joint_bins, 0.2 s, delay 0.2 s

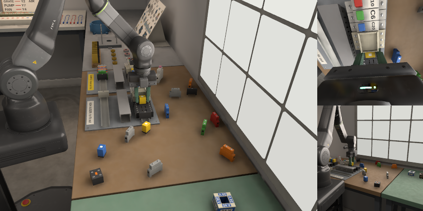R joints -3 40 99 0 42 107, 501 -40 910, 0 0 -100, 97 -23 0, 35. Torso joints 493. Base. Camera 135 -936 1494, 37 76 -54, 90 -43 3

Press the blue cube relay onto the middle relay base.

128 122 127 128 136 128 81 128 128 128 128
